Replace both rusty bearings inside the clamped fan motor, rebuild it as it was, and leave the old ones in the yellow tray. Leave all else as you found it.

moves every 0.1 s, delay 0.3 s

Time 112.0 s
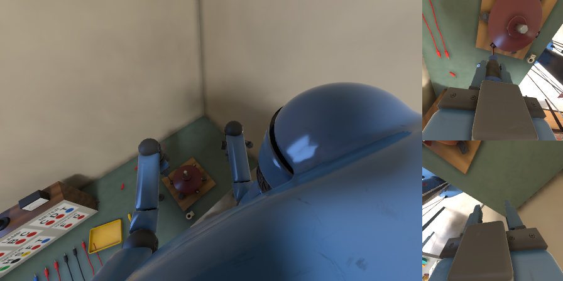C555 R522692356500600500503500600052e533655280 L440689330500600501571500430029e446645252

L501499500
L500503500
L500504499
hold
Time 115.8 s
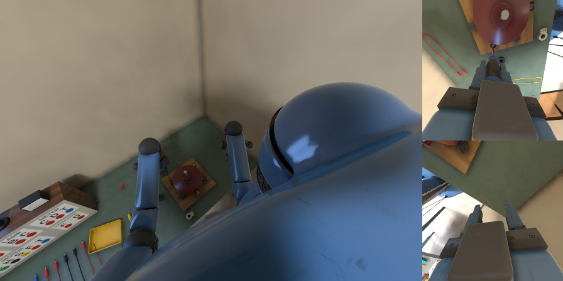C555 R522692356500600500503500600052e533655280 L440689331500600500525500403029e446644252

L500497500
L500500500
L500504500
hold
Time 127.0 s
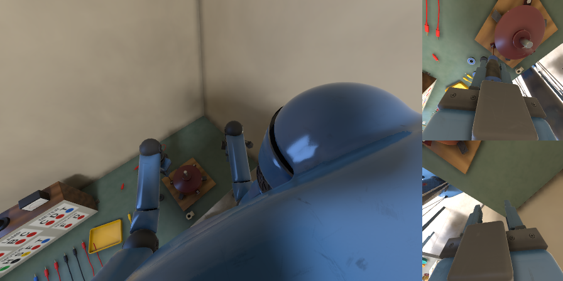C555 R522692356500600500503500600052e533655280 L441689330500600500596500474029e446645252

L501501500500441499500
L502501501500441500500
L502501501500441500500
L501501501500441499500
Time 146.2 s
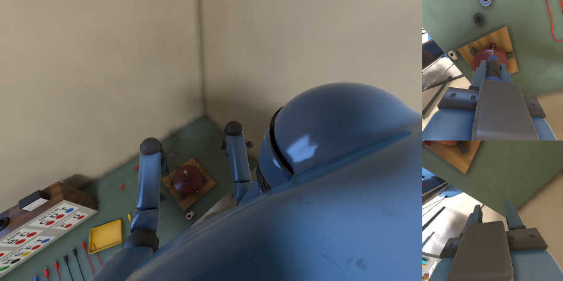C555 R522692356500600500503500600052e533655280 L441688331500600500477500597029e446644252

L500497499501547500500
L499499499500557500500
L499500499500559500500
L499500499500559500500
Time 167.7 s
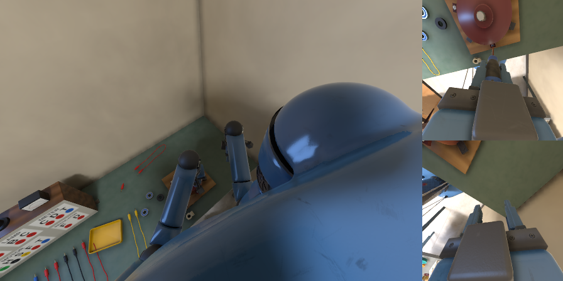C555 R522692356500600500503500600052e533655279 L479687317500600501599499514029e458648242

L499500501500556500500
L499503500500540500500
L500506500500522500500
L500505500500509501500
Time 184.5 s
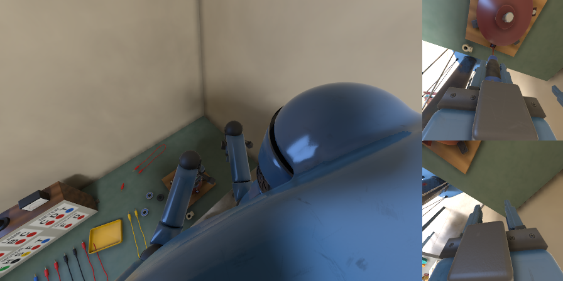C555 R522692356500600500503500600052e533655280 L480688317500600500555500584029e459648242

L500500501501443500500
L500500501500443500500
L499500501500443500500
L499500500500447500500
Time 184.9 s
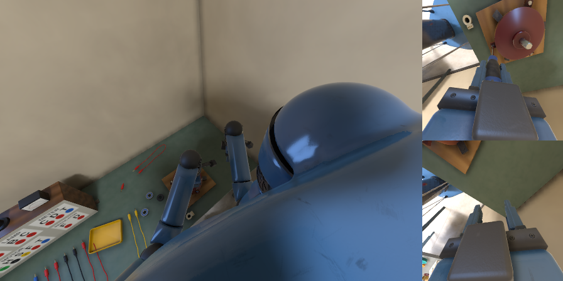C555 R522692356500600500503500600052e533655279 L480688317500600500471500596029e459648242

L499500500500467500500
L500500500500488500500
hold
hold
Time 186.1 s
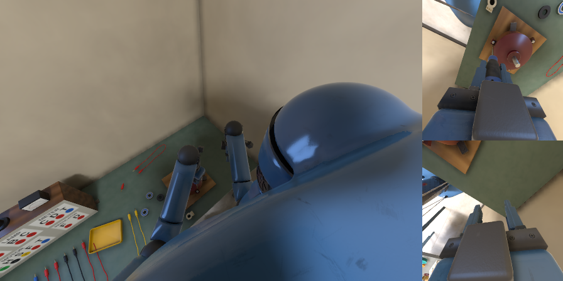C555 R522692356500600500503500600052e533655280 L480682320502600501418501557029e459647245

L499501529509551491500
R498499500500500502500 L499500528512550491500
R488497502500500510500 L500500528514550490500
R476495504501499520500 L500500528515550491500
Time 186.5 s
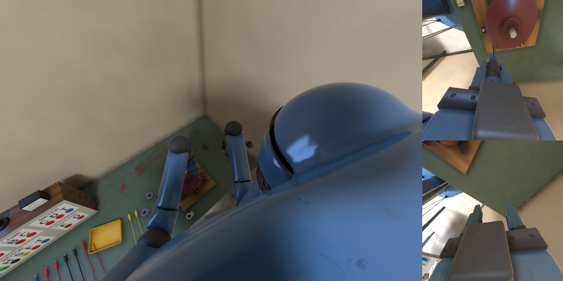C555 R522692355500600500503500600052e533655279 L480682332518598502478502598029e457644253

R464492506501498531500 L500500528517549491500
R457489507501498538500 L500500528519548491500
R455486507501498540500 L499500528521546491500
R457485507501498539500 L499500527522544491500
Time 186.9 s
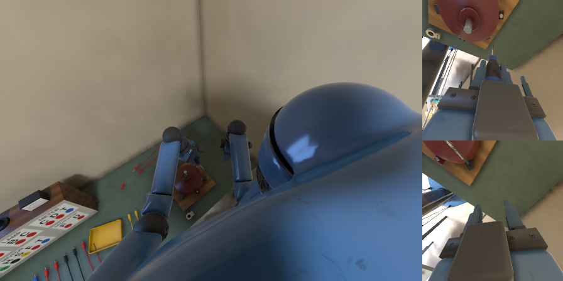C555 R515690357479598501502500600052e533655280 L480682345534594503550480584029e454638263

R465487506501498532500 L500499522519538492500
R474489504501499525500 L499499517516530494500
R485493502501500515500 L499499510510518497500
hold
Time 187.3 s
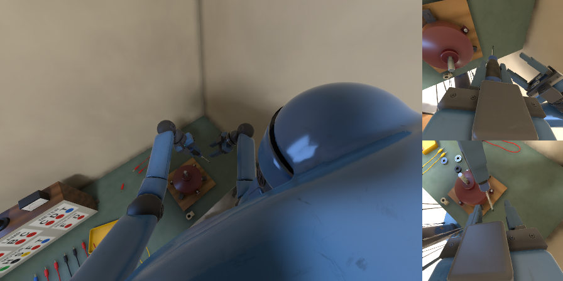C555 R496685360430571499499500600052e533655281 L479683356549587502584452526029e450628274

hold
hold
R492506499
R484511500500499500500
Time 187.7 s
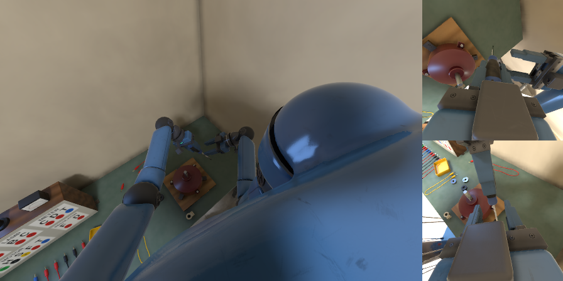C555 R490683360418557499498499600052e533655281 L479683360552585501585448501029e449621280

R481513500 L500500500
R483511500
R486509499501500499500
R491506499
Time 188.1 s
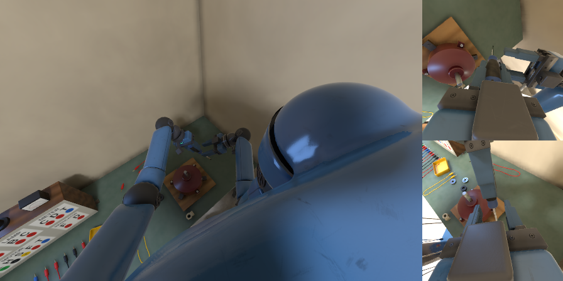C555 R486686361418557499498498600052e533655281 L479682360552585501585448501029e449621280

R496503499500500500500
hold
hold
R500500500500500500466
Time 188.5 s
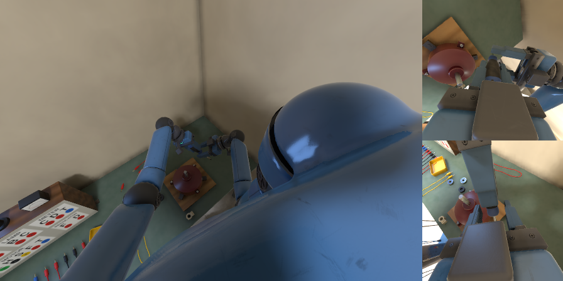C555 R481690360418558499497498600052e533655281 L479682360552585501585448501029e449621280

hold
hold
hold
hold
hold
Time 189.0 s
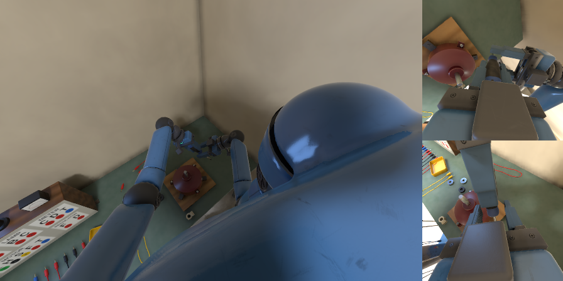C555 R481690360418558499497498600043e533655281 L479683360552585501585448501029e449621280

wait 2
R500499500500500500490 L500500500500500499522
hold
L500499499500500500500
hold
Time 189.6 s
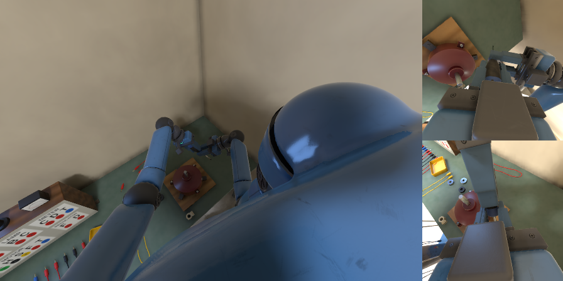C555 R481690360418558499497498600025e533655281 L479683360552585501585448501029e449621280

hold
L500500500
L496494500
L489482500
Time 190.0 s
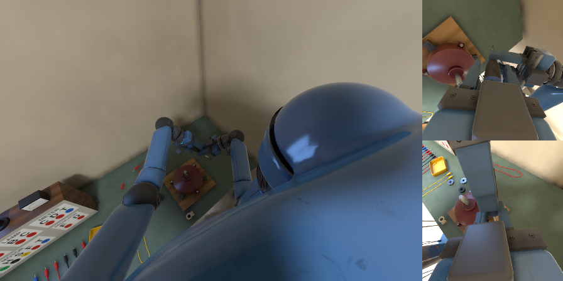C555 R481690360418558499497498600025e533655281 L479682360553585501585447501051e449621280

L483472500
L478466499
R502505502498504495500 L478468496500502501500
R505514506494512487500 L481478492501504504500
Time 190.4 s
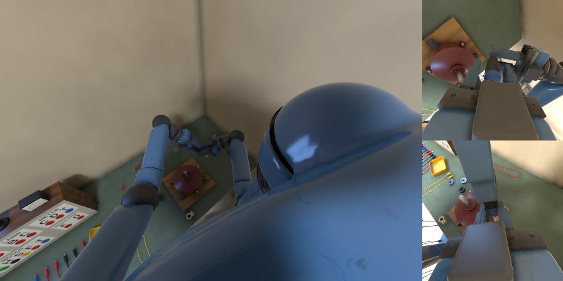C555 R481690360418558499497498600025e533655281 L476677360553585501585447501051e448621280

R509523509490520479500 L487498484502509510518
R512528511488525474500 L492523473504516516500
R514530512487527471500 L496539466505520520500
R515530512486527470500 L497543465505521522500
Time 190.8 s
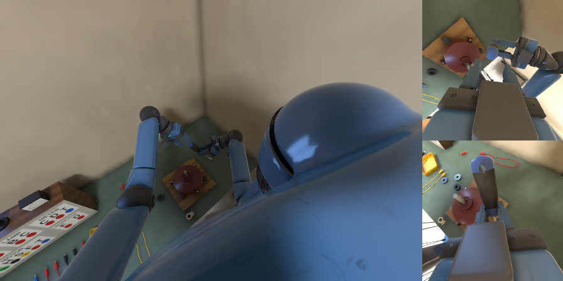C555 R482694362427568504510504599025e533655280 L467666358549587500587451497051e444623278

R515530511486527471500 L497542466505520521500
R514530510487526472500 L496541469505519520500
R512531507489522477500 L497539477504515515500
R508531504492515484500 L498537487502508508500
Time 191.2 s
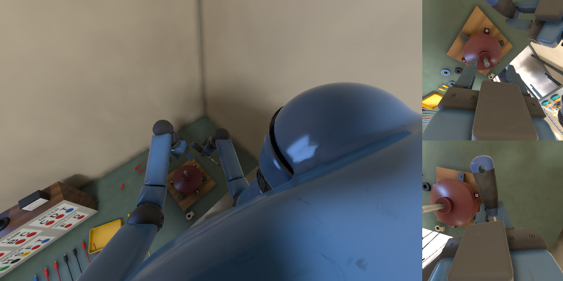C555 R488707368466594510551510585025e531655284 L465682344520598497592481467069e450634268

R505534502496508491500 L499537495501503504500
R502537501499504496500 L500536499
R501534500 L501534499
R501527499500500500500 L501529500
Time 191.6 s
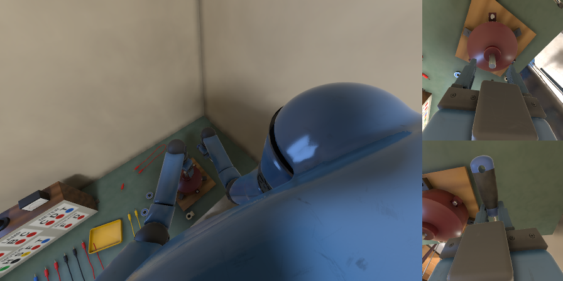C555 R492722370498600501575501567025e525653296 L464700335501600500587499450069e455642256

R500520500 L500523500
R500513500 L500515500
R500507500500500500527 L500508500500500500472
hold
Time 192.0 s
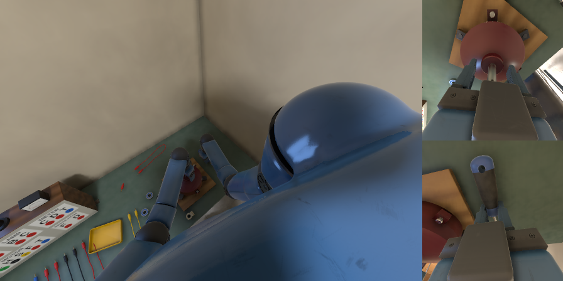C555 R493736370500600500576500565025e523651300 L464714335500600500587500450069e455642256

hold
hold
hold
hold
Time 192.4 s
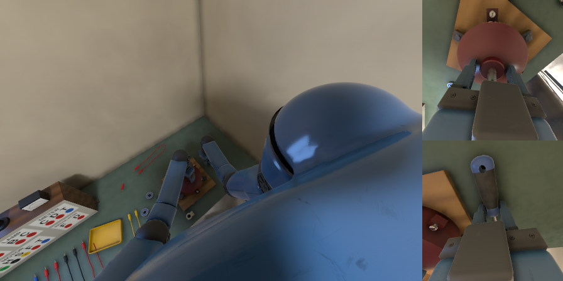C555 R493739371500600500576500565041e522651302 L464717335500600500587500450066e455641258

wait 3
L500498500
L500496500
L500494500
L500493500
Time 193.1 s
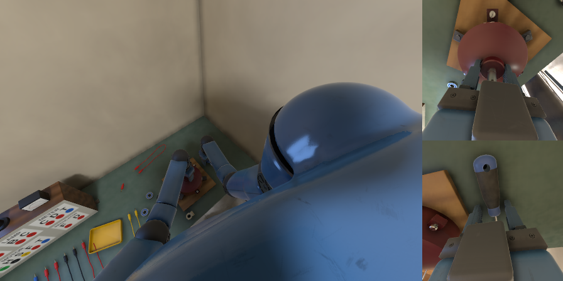C555 R493738371500600500576500565052e522651302 L464717335500600500587500450051e455641257

L500494500
L500495500
L500496500
hold
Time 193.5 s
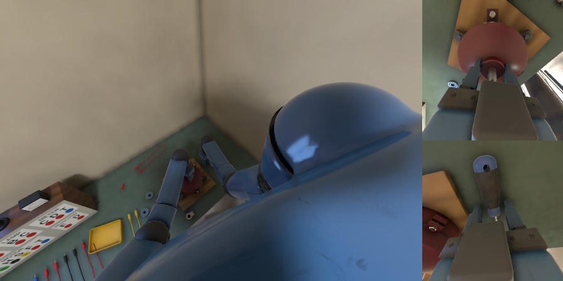C555 R493738370500600500576500565052e522651302 L464715335500600500587500450051e455641257

hold
R500485499 L501490500
R501470499 L501479500
R504461497500499500500 L500469499
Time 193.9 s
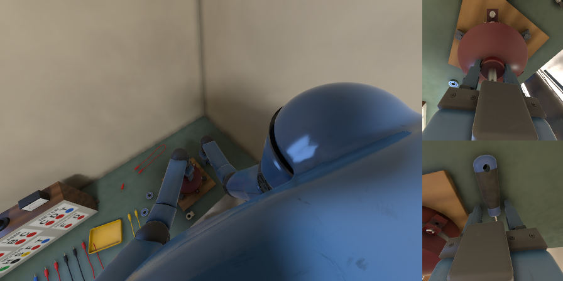C555 R493738370500600500576500565052e522651302 L464714335500600500587500450051e455641257

R509457495500497500492 L500463499
R517453492500495500500 L500460499
R522451490500493500500 L500460499
R524450489499493500500 L498463496
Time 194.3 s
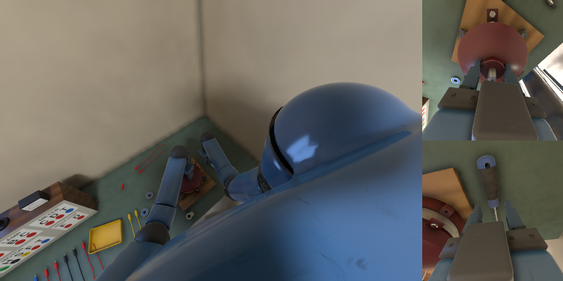C555 R494728370500600500576500565052e524652298 L464706335500600500587500450051e455642255

R524452488499493500500 L495468492
R521459490500494500500 L490479483
R516469492500495499500 L486489474
R508483495499497499500 L482497468
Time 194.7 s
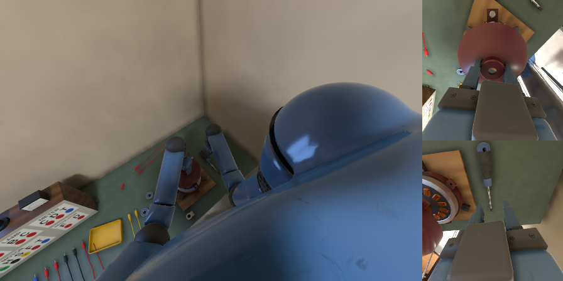C555 R502706367500600500570500572044e528654291 L464689334500600500587500450051e455642255

L481501467
L482505470
L485508474
L488510478
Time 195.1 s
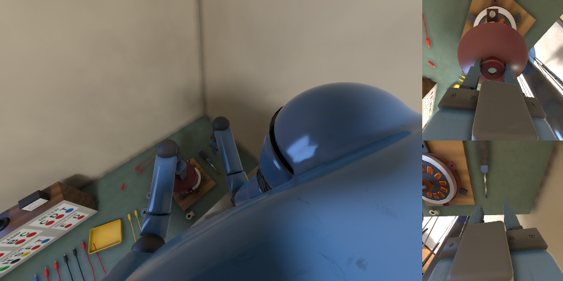C555 R509693363500600500564500577044e530654289 L458684324500600500587500450051e452647247

L489511480500500500500
L489513481
L490514481
L490516482
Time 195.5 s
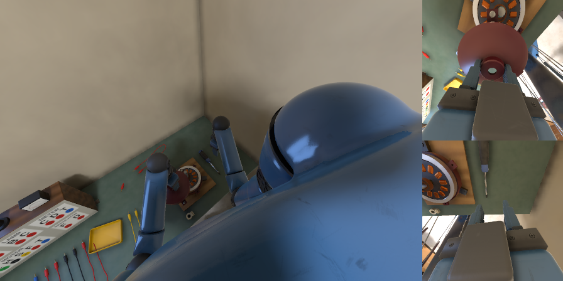C555 R509693363500600500564500577044e530654289 L451687312500600500587500450051e450651235

L490516482
L491516482
L490516482
L490517483
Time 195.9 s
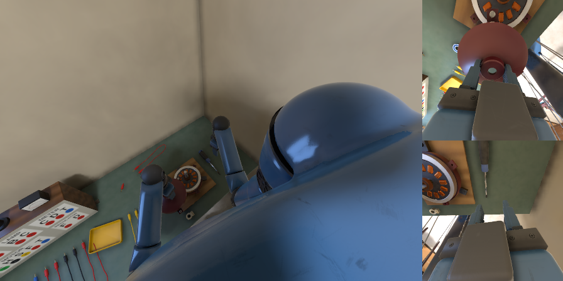C555 R509693363500600500564500577044e530654289 L447694304500600500587500450051e449653226

L490516482
L490516482
L491516482
L491517483
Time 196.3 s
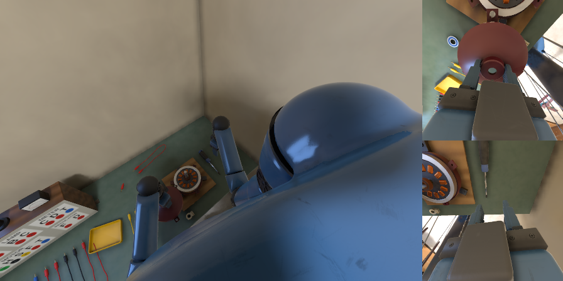C555 R509693363500600500564500577044e530654289 L442702296500600500587500450051e449655217

L491517484
L493517487
L495516491
L497517494
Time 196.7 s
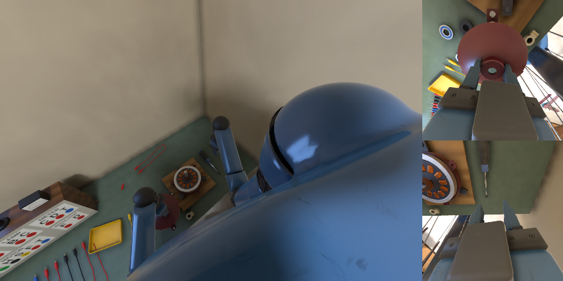C555 R509693363500600500564500577044e530654289 L438710288500600500587500450051e449655209

L499517497
L500517499
L500516500
L500514500
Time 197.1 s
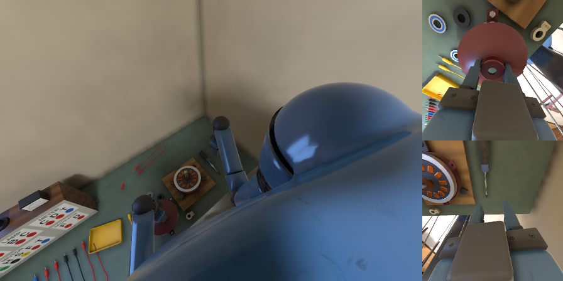C555 R509693363500600500564500577044e530654289 L435718284500600500587500450051e450655206

L500511500
L500509500
L500507500500500500519
L500504500
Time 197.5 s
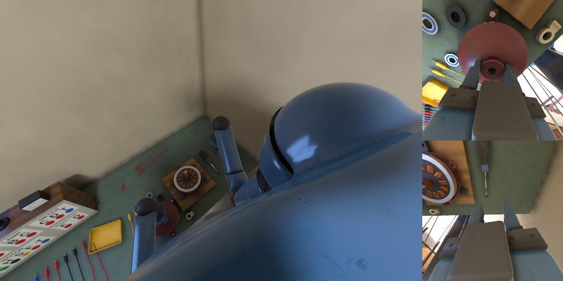C555 R509693363500600500564500577044e530654289 L435725284500600500587500450051e450655206

hold
hold
hold
hold
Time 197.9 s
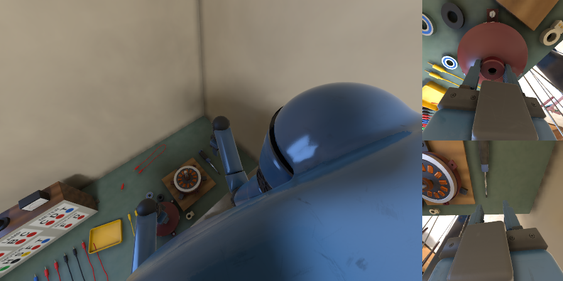C555 R509693363500600500564500577044e530654289 L435728284500600500587500450051e450655207

hold
hold
L501484500
L502470503
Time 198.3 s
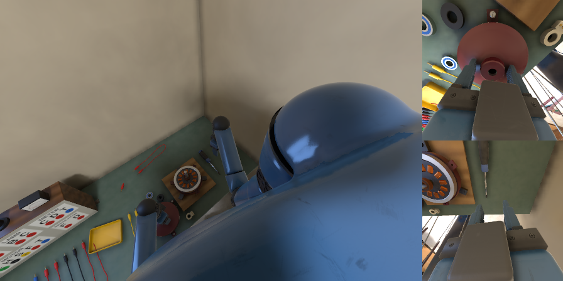C555 R509693363500600500564500577044e530654289 L435729284500600500587500450070e450655207

L508467514
L514470526500500500486
L521473537
L525476544
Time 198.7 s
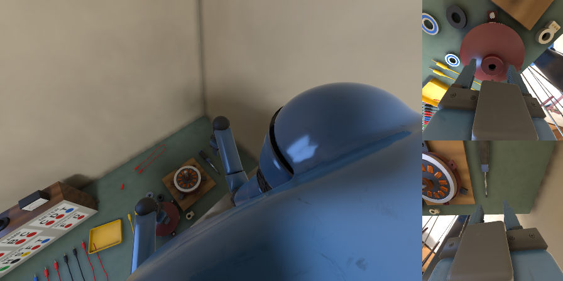C555 R509693363500600500564500577044e530654289 L436722284500600500587500450070e450655206

L527477547
L527477547
L527476546
L526476546
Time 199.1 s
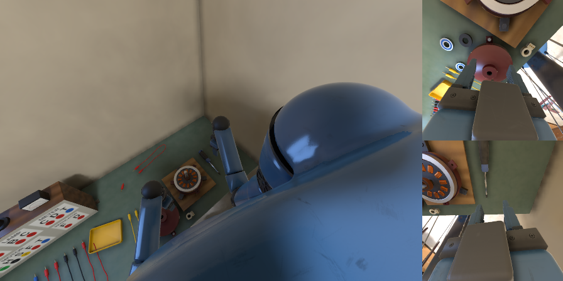C555 R509693363500600500564500577044e530654289 L444710299500600500587500450063e449654220

L526477546
L525480544
L519495532
L511513518
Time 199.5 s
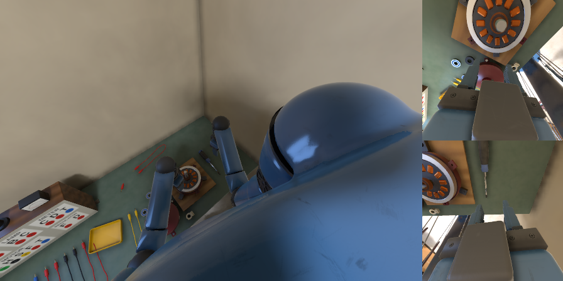C555 R509693363500600500564500577044e530654289 L456700320500600500587500450056e451649241

L504528507
R500499499 L500536501
L499536498
L500531499
